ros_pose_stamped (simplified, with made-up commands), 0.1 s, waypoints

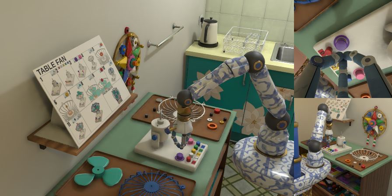R 444 258 102, 0 -1 -100, 48 -88 0, 0, tips 0 -7 146, 7 4 146, -7 4 146. Base. Camera 114 1444 1007, 35 -81 -47, -91 -41 2
pose: {position: {x: 0.4444, y: 0.2578, z: 0.1016}, orientation: {x: 0.969, y: 0.248, z: -0.001, w: 0.003}}
gripper: {position: 0.0000}
thumb: {thumb_x: 0.0000, thumb_y: -0.0069, thumb_z: 0.1461}
index: {index_x: 0.0071, index_y: 0.0042, index_z: 0.1460}
middle: {middle_x: -0.0071, middle_y: 0.0040, middle_z: 0.1460}
base: {forward: 0.0000, left: 0.0000, turn_left: 0.000}

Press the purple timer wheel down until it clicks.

pose: {position: {x: 0.4447, y: 0.2641, z: 0.0884}, orientation: {x: 0.969, y: 0.248, z: 0.001, w: -0.001}}
thumb: {thumb_x: 0.0000, thumb_y: -0.0038, thumb_z: 0.1441}
index: {index_x: 0.0041, index_y: 0.0017, index_z: 0.1442}
middle: {middle_x: -0.0032, middle_y: 0.0020, middle_z: 0.1434}
base: {forward: 0.0002, left: 0.0001, turn_left: 0.000}
